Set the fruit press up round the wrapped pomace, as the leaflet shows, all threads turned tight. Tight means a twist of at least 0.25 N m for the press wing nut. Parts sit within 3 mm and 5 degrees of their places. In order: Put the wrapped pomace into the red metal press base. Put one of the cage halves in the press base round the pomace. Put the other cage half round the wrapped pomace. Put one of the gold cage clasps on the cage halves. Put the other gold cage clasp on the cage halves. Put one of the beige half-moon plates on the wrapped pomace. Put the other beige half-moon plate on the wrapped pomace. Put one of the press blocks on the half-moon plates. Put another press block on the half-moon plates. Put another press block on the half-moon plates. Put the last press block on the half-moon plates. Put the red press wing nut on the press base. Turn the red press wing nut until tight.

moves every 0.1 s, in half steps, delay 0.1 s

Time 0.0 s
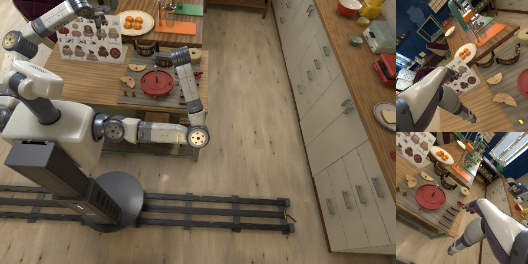C558 R488697452500600500503500600096t515488623i521606624m504606625r487607622l472604602e512706374 L386693517500600500497500400096t515512623i521394624m504394625r487393622l472396602e315677461

hold
Lt500501499i500498499
Lt500508497i500491496m500495498r500498499
Lt499515492i500484491m500490494r500492495l499495497
Lt501520487i500478485m500481487r500485490l499489492
Lt500517486m500481486r500483488l498482484
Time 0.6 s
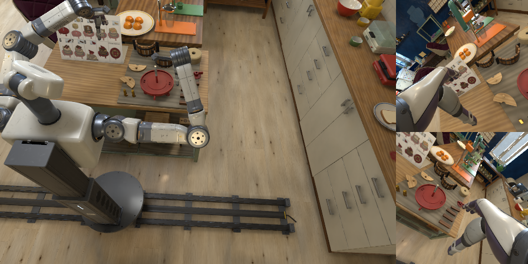C558 R488697452500600500503500600096t515488623i521606624m504606625r487607622l472604602e512706374 L386693517500600500497500400096t515519620i521389622m504389623r487391620l472395602e315677461

Lt499510491i500489489l499486487
Lt499504495m500493494r500492494
Lr500494495l499496495
Ll499497496
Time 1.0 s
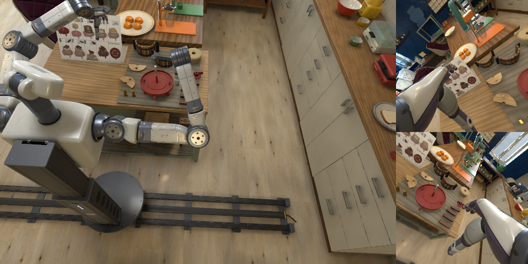C558 R488697452500600500503500600096t515488623i521606624m504606625r487607622l472604602e512706374 L386693517500600500497500400096t515536607i521370608m504370609r487373608l470378587e315677461

R500494500 L500494500
R500480500e500482500 L500482500r500499499e500482500
R500462500e500464500 L500462500e500464500
R500448500e500450500 L500448500e500450500
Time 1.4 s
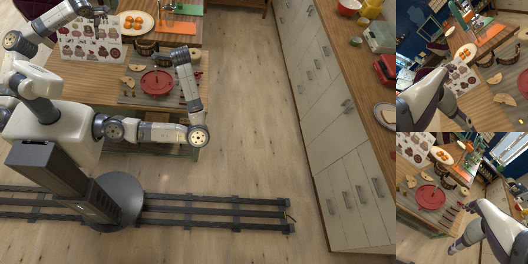C558 R488696452500600500503500600096t515488623i521606624m504606625r487607622l472604602e512705374 L386691517500600500497500400096t515536606i521370607m504370608r487370605l470376585e315676461

R499444498e500448503 L499442498e502446499
R500446500e500448503 L500446500e502448499
R500452500e500452500 L500452500e500450500
R500468500e500462493 L501468502e497462502
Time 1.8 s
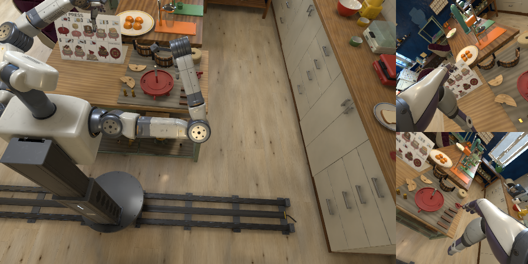C558 R488684452500600500503500600096t515488623i521606624m504606625r487607622l472604602e512692375 L386679517500600500497500400096t515536606i521370607m504370608r487369605l470376585e316664461

R500486500 L500486500
hold
hold
hold
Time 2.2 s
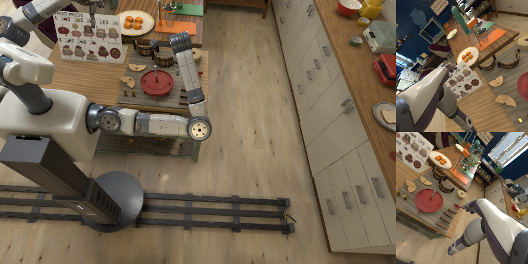C558 R488681452500600500503500600096t515488623i521606624m504606625r487607622l472604602e512690374 L386677517500600500497500400096t515536606i521370607m504370608r487369605l470376585e315661461

hold
hold
B500497497
B500491491
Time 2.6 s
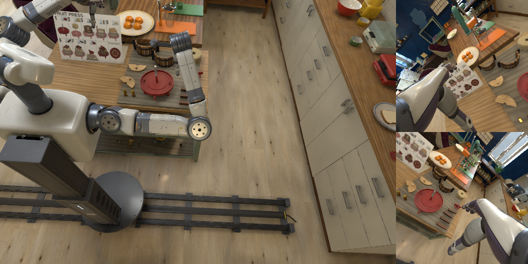C558 R488681452500600500503500600096t515488623i521606624m504606625r487607622l472604602e512690373 L386676517500600500497500400096t515536606i521370607m504370608r487369605l470376585e316661461

B500483483
B500474474
B501466466
B502458458
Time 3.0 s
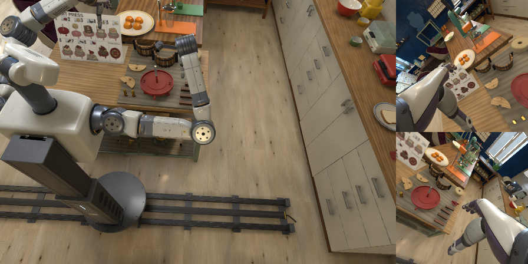C558 R497681446500600500507500600096t515488623i521606624m504606625r487607622l472604602e519690367 L398676516501600500493500400096t515536606i521370607m504370608r487369605l470376585e326661463

B503451452
B506445447
B509439442
B511435437
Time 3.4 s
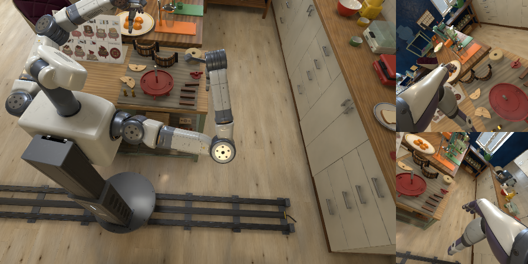C558 R532681426500600501522499597096t515488623i521606624m504606625r487607622l472604602e544690341 L445676510500600500477500403096t515536606i521370607m504370608r487369605l470376585e371661470

B515431433
B520431432
B523431431
B526432431
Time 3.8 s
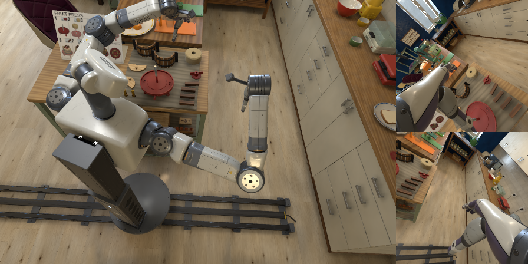C558 R572681398500600501541499591096t515488623i521606624m504606625r487607622l472604602e567690313 L503676497500600500459500409096t515536606i521370607m504370608r487369605l470376585e423661473

B529434432
B531438434
B532443438
B532449442
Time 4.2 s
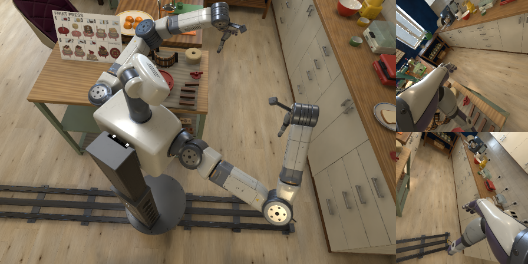C558 R606681369500600501558500582096t515488623i521606624m504606625r487607622l472604602e584690288 L558676479500600500442500418096t515536606i521370607m504370608r487369605l470376585e473661472

B531456448
B529463453
B525470461
B520476468
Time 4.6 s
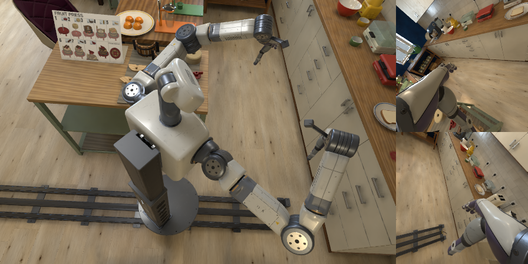C558 R628681346500600501569500572096t515488623i521606624m504606625r487607622l472604602e594690271 L596677463500600500431500428096t515536606i521370607m504370608r487369605l470376585e509661468

B515483477
B510489485
B505495493
hold
